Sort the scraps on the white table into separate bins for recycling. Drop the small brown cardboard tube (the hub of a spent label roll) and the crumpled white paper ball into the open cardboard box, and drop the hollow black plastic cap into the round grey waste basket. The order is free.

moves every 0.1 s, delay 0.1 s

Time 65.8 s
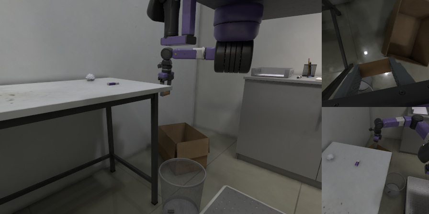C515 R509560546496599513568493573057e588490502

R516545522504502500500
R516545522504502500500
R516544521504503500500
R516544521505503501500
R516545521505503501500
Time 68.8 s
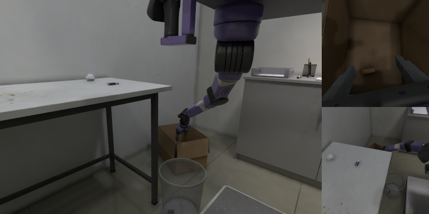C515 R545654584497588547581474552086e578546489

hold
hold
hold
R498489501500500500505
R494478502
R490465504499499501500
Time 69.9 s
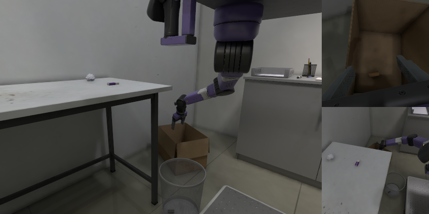C515 R535627586493589546580478555091e588533494

R474451497499498502500e501476510
R473452497499498502500e498475510
R471453496499498502500e496476509
R471453494498498501500e493478508
R470453494499498502500e492477508
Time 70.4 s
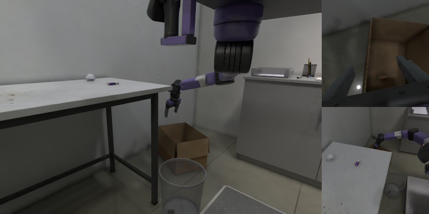C515 R520602585489589544579481559091e589520499

R470454494499498502500e490476508
R470455493499498502500e488477508
R468454492499498502500e487477507
R468455492499498502500e486477506
R469455492499498502500e485479505
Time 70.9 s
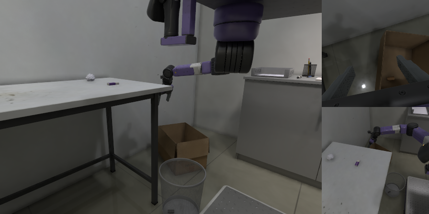C515 R505579581484589542577485562091e583507503

R469455491499497501500
R468455491499497501500
R468456491500498502500
R468456490500498502500
R467457488499497502500
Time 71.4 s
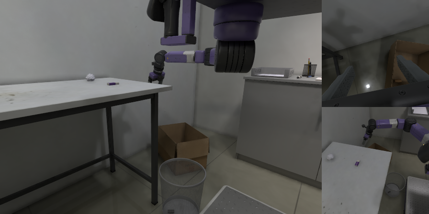C515 R486553576479589540575488565091e574494505

R467456488499497502500
R467457487500498502500
R466458485500498502500
R465462482499497502500
R463465479499497502500
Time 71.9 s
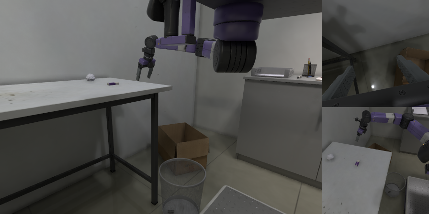C515 R467531569474589537572492569091e561482505

R462470475500497502500e471488497
R459475472500497502500
R458480471500498502500
R457484469500497502500
R457488469500497502500
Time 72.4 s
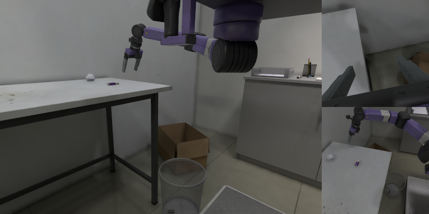C515 R445517555469589535568495573091e546475502

R456489469500497502500
R456490468500497502500
R456491468499497502500
R455491469499497502500
R455491470500497502500
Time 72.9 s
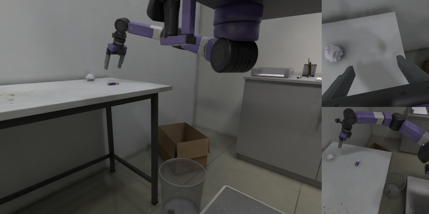C515 R421513538465588532564498577091e527472496

R457491471500497502500
R461492473500497502500
R469494478500498502500
R479496485
R490497493501499501500
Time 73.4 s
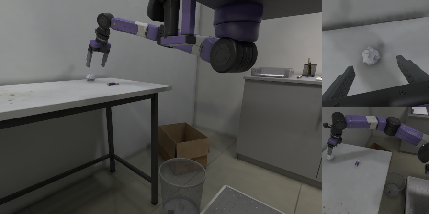C515 R400509524461587530561500579091e508471486

hold
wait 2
R501498500
hold
R502497501
hold
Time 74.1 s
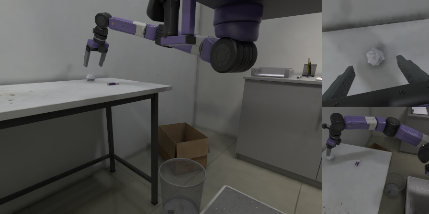C515 R398509523460587530560500580091e506471484

R501498500
hold
hold
R502500497
R503502496
R500509499
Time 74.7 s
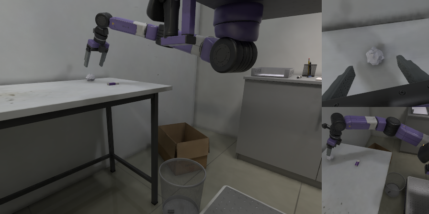C515 R399509523460587530560500580091e507471485

R495517503499500500500
R489526507
R486530510
R486529510
R489523508500499500464
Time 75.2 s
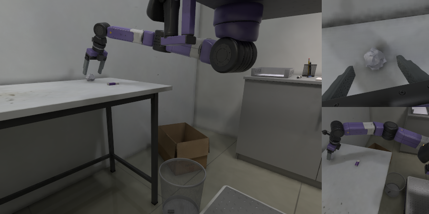C515 R395521526460587529560500580091e503477483

R492516506
R495511504
R497505502
hold
hold
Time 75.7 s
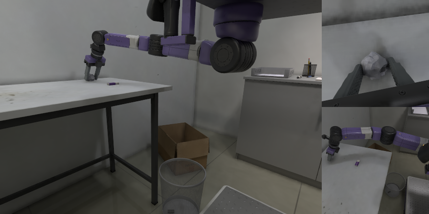C515 R391530529460587529559500580055e497482480

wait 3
R501498500500500500497
hold
hold
R501498499500500501497
hold
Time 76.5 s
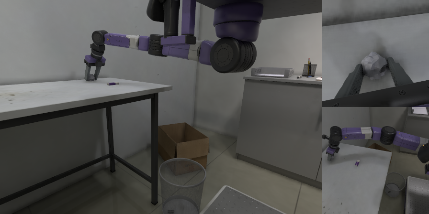C515 R391530529460587529559500580052e497482480

R501498500500500500497
hold
R500498500500501500497
R500499499500500500497
R500499499501500500497
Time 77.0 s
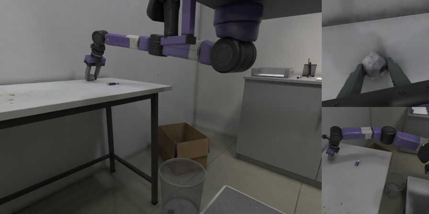C515 R391530529460587529560501580048e497482480

R501498500500500500497
R501498500500500500497
R501493500500500500497
R501484499500500500497
R502472498500500500497
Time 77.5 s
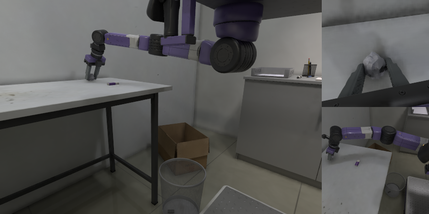C515 R391528529460587529560500580044e497482480

R505462496500500500497
R507462495500500500497
R507470495500500500497
R505481496500500500497
R503492498500500500497
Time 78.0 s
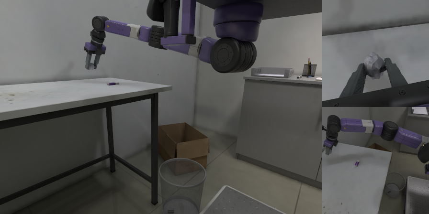C515 R393513527460587529560500580042e498473478

R501497500500500500497
R501499500500500500497
R501498499500500500497
R501498500500500500497
R505498503500500500497
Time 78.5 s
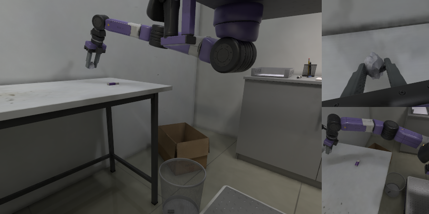C515 R394511526460587529560500580039e499472479

R512499509500501500497
R523499518500501500497
R534500525500502500497e531504525
R541501530500502499497e536506526
R544502532499502499497
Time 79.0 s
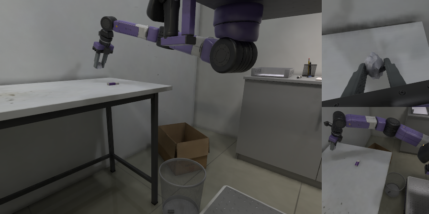C515 R405512535461587530562500579038e508472486

R545503533499502499497
R545506532500502499497
R544507531500503499497
R544508531500503499500
R545511530500502499497
